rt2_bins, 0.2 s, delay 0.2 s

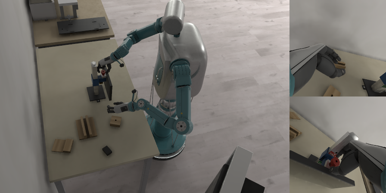R 505 -74 217, 16 -1 -99, 99 1 16, 24, tips 15 19 124, 15 73 125, 7 43 73. L 448 236 222, 48 -67 -57, -81 -58 0, 30, tips 16 -24 124, 21 -70 125, 4 -69 125. Base. Camera 465 1312 1596, -13 -63 -76, -99 10 9

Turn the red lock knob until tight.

0 127 128 128 127 129 201 191 128 128 128 128 128 128 128 128 128 128 128 128 128 128 128 174 128 128 128 128 128 128 128 128 128 128 128 128
